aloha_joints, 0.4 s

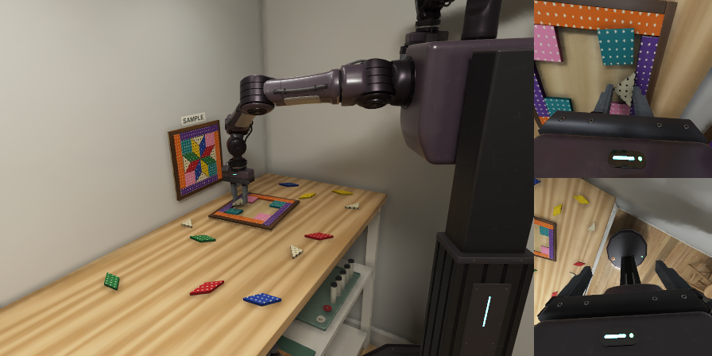R joints 164 12 -109 109 -57 68 -164, 306 27 471, 0 0 -100, 0 -100 0, 110. L joints 62 85 -88 69 -64 7 52, 350 631 36, 0 -1 -100, 40 92 -1, 33. Torso joints 764. Base. Camera -807 433 528, 94 8 -33, 7 -100 -4
[1.075, 1.481, -1.541, 1.201, -1.123, 0.125, 0.905, 0.30, 2.870, 0.202, -1.895, 1.894, -0.990, 1.183, -2.861, 1.00, 0.764, 0.000, 0.000, 0.000]

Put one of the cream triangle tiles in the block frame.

[1.072, 1.489, -1.540, 1.207, -1.120, 0.127, 0.904, 0.00, 2.870, 0.202, -1.895, 1.894, -0.990, 1.183, -2.861, 1.00, 0.764, 0.000, 0.000, 0.000]
